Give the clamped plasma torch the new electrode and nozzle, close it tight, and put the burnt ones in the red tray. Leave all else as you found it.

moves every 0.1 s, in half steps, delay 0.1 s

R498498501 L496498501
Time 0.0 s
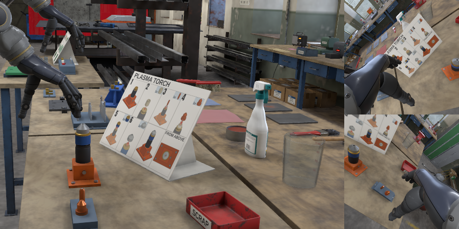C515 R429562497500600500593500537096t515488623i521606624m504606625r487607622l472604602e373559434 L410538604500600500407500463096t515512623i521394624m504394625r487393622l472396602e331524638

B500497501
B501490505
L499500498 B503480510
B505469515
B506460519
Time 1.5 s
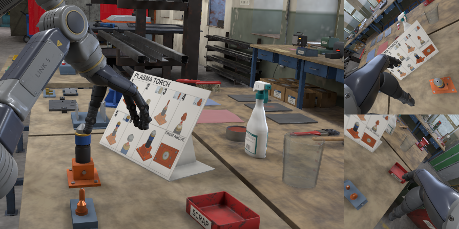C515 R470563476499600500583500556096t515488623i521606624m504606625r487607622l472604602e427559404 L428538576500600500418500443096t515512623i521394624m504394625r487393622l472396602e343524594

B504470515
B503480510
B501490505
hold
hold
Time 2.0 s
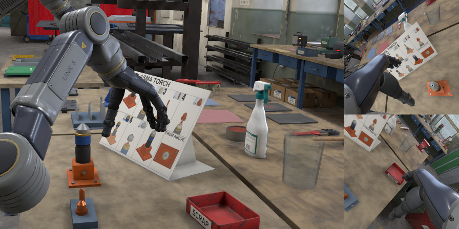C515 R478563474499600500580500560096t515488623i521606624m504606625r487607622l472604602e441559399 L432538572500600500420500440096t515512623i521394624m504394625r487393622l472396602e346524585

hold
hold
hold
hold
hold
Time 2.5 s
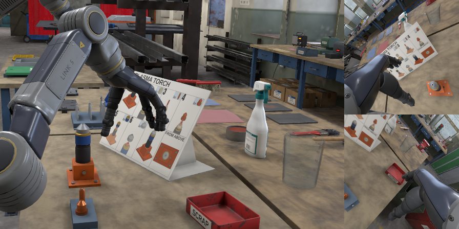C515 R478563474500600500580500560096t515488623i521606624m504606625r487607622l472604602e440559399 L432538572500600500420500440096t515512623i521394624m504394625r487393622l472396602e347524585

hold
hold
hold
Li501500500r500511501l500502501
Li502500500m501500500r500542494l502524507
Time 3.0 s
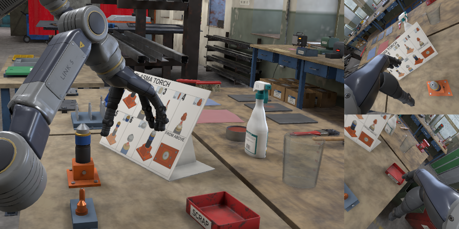C515 R478563474500600500580500560096t515488623i521606624m504606625r487607622l472604602e440559399 L432538572500600500420500440096t515512623i521394624m504394625r488396622l472396603e347524585

Li502500500m502500500r502563467l506554496
Lr503550448l507560468
Ll505537455
Ll501510466
Ll500500486
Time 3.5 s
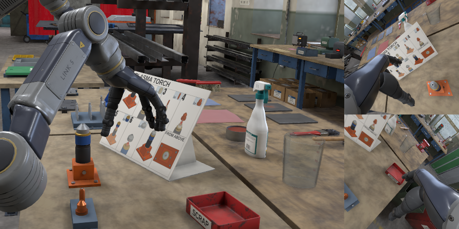C515 R478562474500600500580500560096t515488623i521606624m504606625r487607622l472604602e440559399 L432538572500600500420500440096t515512623i523394624m506394625r490461571l479462566e347524585

Lr500499495l500499494
hold
Ri501500500r500489501l500498501
Ri502500500m501500500r500458494l502476507
Ri502500500m502500500r502437467l506446496
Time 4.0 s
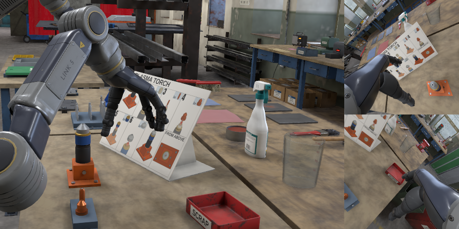C515 R478563474500600500580500560096t515488623i522605624m504606625r487589622l472597606e440559399 L432538572500600500420500440096t515512623i523394624m506394625r490460566l479461560e347524585

Rm502500500r503451448l507440468
Rl505463455
Rl501490466
Rl500500486
Rt500501500i500498501m500499500r500500495l500501494 Lt500499500i501501500m500501500
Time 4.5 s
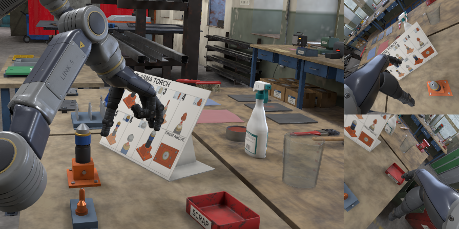C515 R478562474500600500580500560096t515488623i523606624m506606625r490540571l478538564e440559399 L432538572500600500420500440096t515512623i523394624m506394625r490460566l479461560e347524585

R486504508500496500500t500505501i500494501m500495500 L497504498500510500500
R468514518501492498500i500493501m500494500 L498512496500526500500i500502501
R448524531502486497500t500512501i501488500m500488500 L499520494500544500500t500498501m500503500
R431530542502482497500t500513501i501489500m500488500 L498526492500556500500t500497501i500503501m500501500
R424534547502480497500t500512500i500489500m500488500e497528512 L498528492500562500500t500494501e485544512
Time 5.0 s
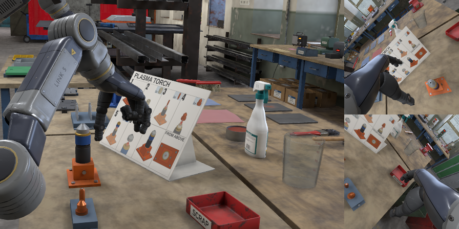C515 R468567480501600501574498567077t515500625i524591625m506594625r490540566l479539560e440564400 L432543571499600500406499466096t515510624i524397625m506396625r490460566l479461560e344531587

R425536545504478498500t500511500i500488500m500488500e496526514 L499528490498566499500t500490502i500503501m500502501r500500499l500500499e491542511
R434530537503482499500t500511500i500489500m500488500 L501530491498566499500t500497500i500503500m500504500r499500500
R450522528503488499500t500511500i500489500m500488500 L501530491501564498500i500504500m500504500r499500500
R471512517501492498500t500510500i500489500m500488500 L500530488501564498500t500500499m500504499
R488504504500496500500t500510500i500495500m500495500 L500530488500566500500t500497501i500499500m500501500l501500500
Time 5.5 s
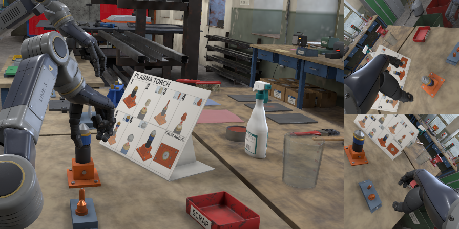C515 R453575489503600503564495577042t515517625i524574626m506575625r490540566l479539560e439570403 L433551568500600500404500527087t515504624i524403626m506400625r489460566l478461559e345542588

Rt500503500i500496500m500495500 L500530488500566500500t500485501i500505501m500507500r501499498l501500499
R498498499t500504500 L500528488500564500500t500497500i500503500m500505500r501500500l500500501e528510485
Rt500503499i500496499m500497499l500500499 L499530490500564500500t500500499i500502499m500505500l500500501e535502482
Rt501511498i499494499m500495499r500500498l500500498 L499530490500566500500t500503499i500500499m500503500r500500501e538500477
Rt500501500i500501500m501500500r500501500l501500500 L499530490500566500500t500499499i500503499m500504500e544498471
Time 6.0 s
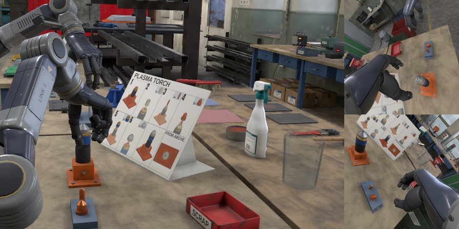C515 R453575489503600503563496577027t515526624i524567625m506569625r490540566l478539559e439570403 L433559566500600500437500578077t515498625i524406625m506407625r490460566l479461560e353545583

Rm500501501 L501528491501564498500t500498500i500501500m500501500e551490468
Rr500500501l500500501 L502528489501564498500t500486500i500507500m500507499r500500498l500500498e554482463
Ri500501500m500501500 L500528488500564500500t500497500i500505500m501504500r499500500l501500500e555476457
L499524490500554500500t500499500i500505500m501504500r500500501
L497520493500538500500t500498500i500502500m500503500r500500501l501500500
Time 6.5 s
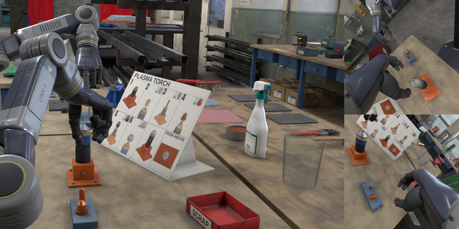C515 R453575489503600503563496577031t515524624i524570625m506570625r490540566l479539560e439570404 L434567563500600500490500599063t515491624i524413625m507414625r490460566l479461560e366541574

L496516495500528500500t500501500m500501500l499500500
Re501498503 L496516495501526498500i500501500l499500500e522476476
L498516496503526499500e517460477
L497522498502520501500t500501500i500501500l501500500e515466479
L497534498500512500500
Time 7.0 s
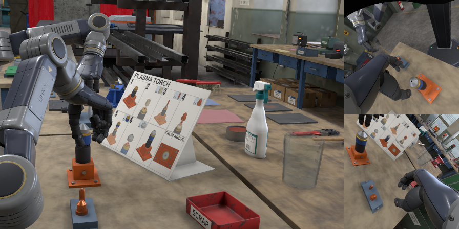C515 R453575489503600503563496577031t515524624i524570625m506570625r490540566l479539560e439570404 L435572562500600500513500599062t515492624i524414625m506415625r490460566l478461560e370536569

L497534498498508499500
L496518500
hold
hold
hold
hold
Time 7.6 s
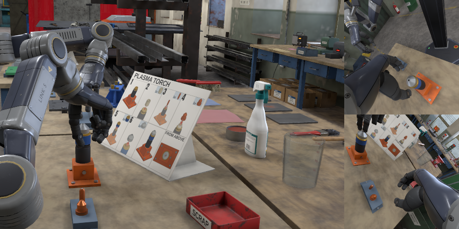C515 R453575489503600503563496577031t515524624i524570625m506570625r490540566l479539560e439570403 L435577562500600500518500598062t515492624i524415625m506415625r490460566l479461560e371536567

hold
R496498500 L492500497
hold
L493498500
hold
hold
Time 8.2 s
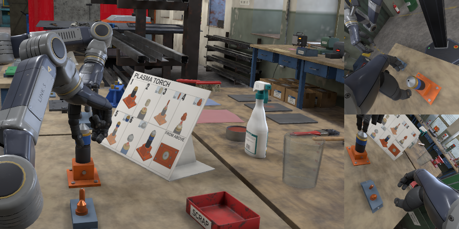C515 R453575489503600503563496577031t515524624i524570625m506570625r490540566l479539560e439570403 L434577562500600500518500598062t515492624i524415625m506415625r490460566l479461560e371537568

L498526496t500497500i500504500m500503500
R497498501 L498552496503500499500t500495500i500503500
L497566498t501481498i499509500m500509499r500500498l500500498
L498564499t500496500i500505500m500505500r499500500l500500501
L498558499t500497500i500505500m500504500r500500501l500500501
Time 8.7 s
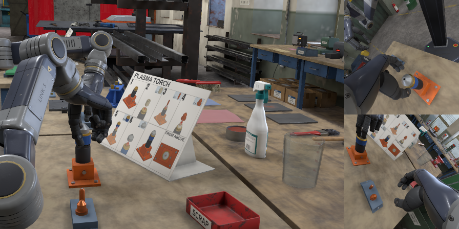C515 R453575489503600503563496577031t515524624i524570625m506570625r490540566l479539560e439570403 L434586562500600501518499598050t515485624i523419625m506419625r490460565l479461559e370542569

L497546498t499499501i501505500m500504501r500500501l500500501
L496526500t500502500
L496508500i500505500m500505500
Li500505500m500505500
Lt500501500i499500500m500505500
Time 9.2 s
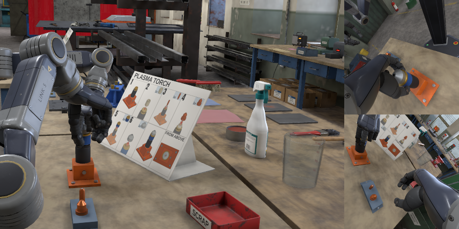C515 R453575489503600503563496577031t515524624i524570625m506570625r490540566l479539560e439570403 L435597562500600501518499598042t515483624i524427625m506426625r490460566l479461560e370547569

Lt500493499i499503499m500503499
Lt501477496i499510498m499509497r500500498l500500498
Lt503464489i498518495m499516493r500500497l501500497
L496498500500496500500t504461487i498521494m499519492r500500497e501492503
L497498501500470500500t503466489i498520494m500518493r500500497l501499497
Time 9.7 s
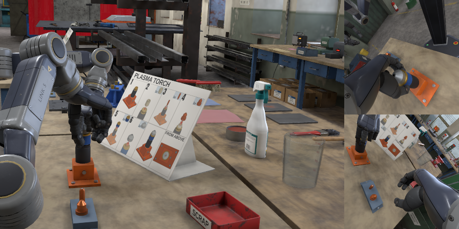C515 R453575489503600503563496577031t515524624i524570625m506570625r490540566l479539560e439570403 L435597562500600501518499598036t515480624i523429625m506429625r490460564l479461558e370547569

L497498501501434498500t502471491i498517495m500516494r500500497
L497498501499410497500t505467489i497518495m499518493r500500497l500500498
L499498502499396497500t510463487i497519494m498521492r500500497l500500498e395524566
L501498503499392497500t513461486i497519494m498522492l500500498
L499498502499396497500i497520494r500499497l500499498
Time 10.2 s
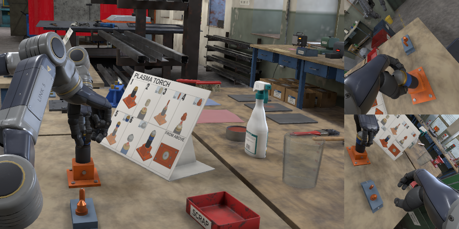C515 R453575489503600503563496577031t515524624i524570625m506570625r490540566l479539560e439570404 L434597561499600502450498586035t512479624i525431625m506428625r490460559l479460554e351552584

L497498501499404497500l500499498e433486529
L494498501499412497500
L494498501499418497500
L496498500498420499500i496522493r500499499l500499499
L496498500498422499500
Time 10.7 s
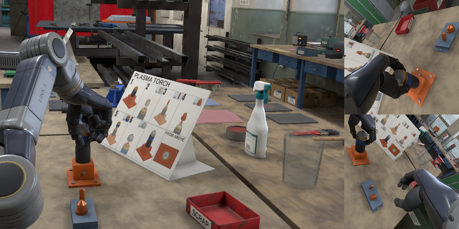C515 R453575489503600503563496577031t515524624i524570625m506570625r490540566l479539560e439570403 L435597562500600501402500520035t516479624i524430626m506429625r490459557l478459552e335547591

L496498500501422498500
L494498499501416498500r499498499
L494498499500408500500
L497498498500402500500t503462485e577490468
L497498498500394500500
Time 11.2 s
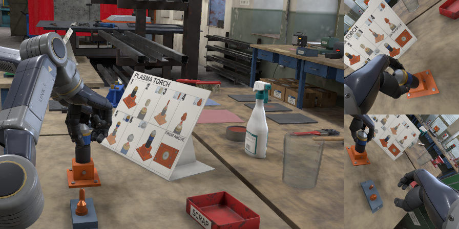C515 R453575489503600503563496577031t515524624i524570625m506570625r490540566l479539560e439570404 L435597562500600500422500437035t518479624i523429626m505429625r490457556l478458551e346540587

L497498498503390499500e593500445
L497498498502390501500t501462486m500520492
L495498497502404501500t500476494i499514497m500513496e577506442
L495498497502440501500t500496499i500502499m500502499
L495498497500472500500t501501500i500499500m500499500
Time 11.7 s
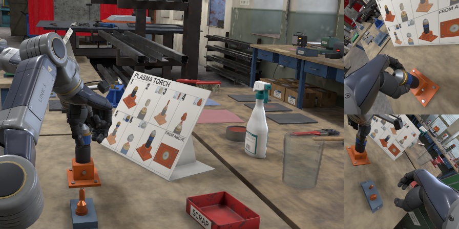C515 R453575489503600503563496577031t515524624i524570625m506570625r490540566l479539560e439570404 L435596562500600501494501400036t517479624i523429626m505429626r490457556l478458551e364541575

L494498499500490500500t501502500i499498500m500498500
Lt501503500i499497500m500498500
Lt500506500i499495500m500495500r500501501l500501501
Lt498506500i500493500m500493500r500501502l500500503
Lt498503500i501496499m501496499r500502506l500501503
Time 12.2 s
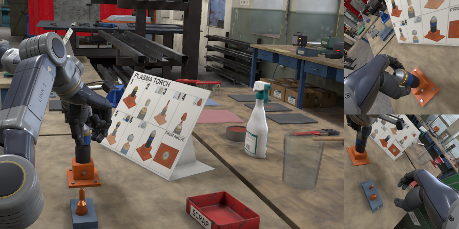C515 R453575489503600503563496577031t515524624i524570625m506570625r490540566l479539560e439570404 L434596561500600501501501400047t518485624i522423626m505423626r490458556l478459551e367541573

Lt498500500r500501504l501502506
L501500503i501501500r500501506l501501503
Lr500501505l500500503
Ll500500502
Lr500500502
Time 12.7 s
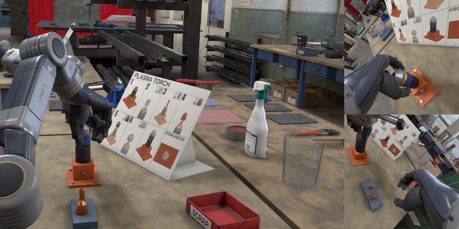C515 R453575489503600503563496577031t515524624i524570625m506570625r490540566l479539560e439570404 L435597562500600501501501400050t516486624i524420626m506421625r490460565l478460557e367541573

hold
L497498501500502500500l501500501
L497498501500536500500
L497498501500580500500l501501501e443492549
L494498501500604500500e419486562
L494498501498610499500
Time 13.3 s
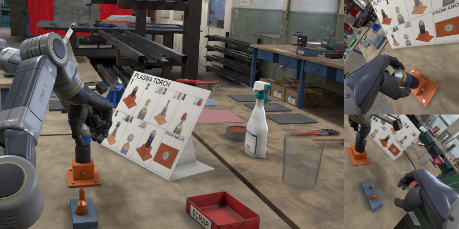C515 R453575489503600503563496577031t515524624i524570625m506570625r490540566l479539560e439570404 L435597562500600501473501404050t516486624i524421626m506421625r490460566l479460559e361540578

L496500500498612499500e406504552
Re501498503 L498500499500612500500e414498540
L497500498500600500500e432496526
L498498499498586499500
L500496500498578499500
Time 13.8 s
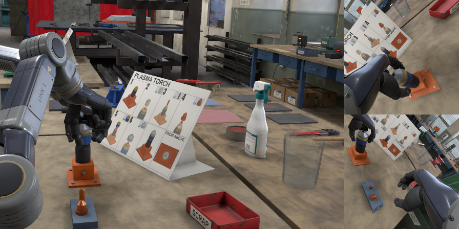C515 R453575489503600503563496577031t515524624i524570625m506570625r490540566l479539560e439570404 L434597562499600501404499472050t516486624i524421626m506421625r490460566l479461560e339539590

L500496500498576499500
L498498499498576499500
L497500501498578499500e517540492
L498500499501584498500
L498498499501590498500
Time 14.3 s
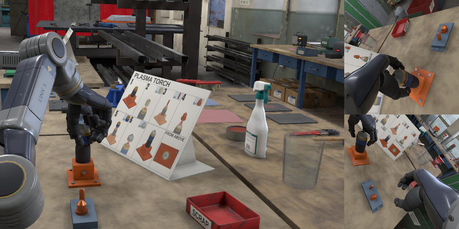C515 R453575489503600503563496577031t515524624i524570625m506570625r490540566l479539560e439570404 L435596562500600500410500543050t516486624i524421626m506421625r490460566l479461560e336548590

L498500499500596500500
L498500499502604501500t499499500i500501500
L498500499502604501500t499495500i500505500m500504500
L498498499502596501500i500505500
L497498498502582501500t500495500i500506500m500504500
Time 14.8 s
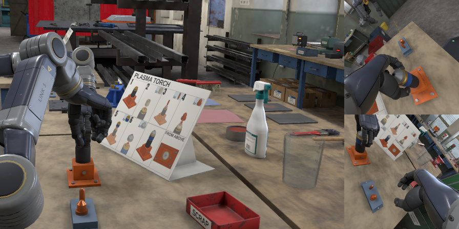C515 R453575489503600503563496577031t515524624i524570625m506570625r490540566l479539560e439570404 L435597562500600500478500598048t515485624i524422626m506422625r490460566l479461560e357551580

L497496498503550499500t500496500i500506500m500504501
L496496500503518499500t500496500i500503500m500504501
Lt500501500i500500499m500505500
Lm500506500
Lt500492499i500506499m500504499
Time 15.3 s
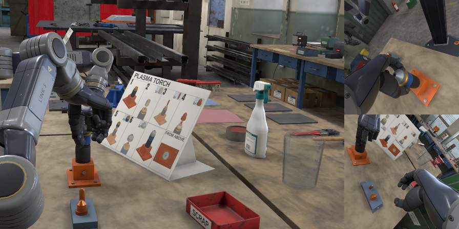C515 R453575489503600503563496577031t515524624i524570625m506570625r490540566l479539560e439570404 L435596562501600500518500598039t515481625i524427626m506428626r490460566l479461560e370547569

L496500502502494501500t502476495i499514498m500511496r500500498l500500498
L496500502500464500500t504463487i498520495m499518492r500500497e465508537
L496500502500434500500t504463487i497520494m499518492r500500497l501500497
L494500501501414498500t504460485i497522494m499519492r500500497e408524572
L494498501499400497500t505461485r500500497l501499497
